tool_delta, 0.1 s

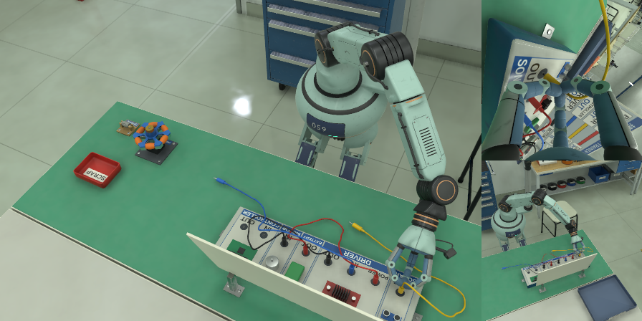R 291 1105 530, -40 55 -73, -28 -84 -47, 0, tips 0 -8 130, 8 1 135, -8 1 135. Base. Camera 1191, -7 75 66, 100 9 0

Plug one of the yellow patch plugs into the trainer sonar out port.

R500495503502500500520t500515488i471487469m528488471
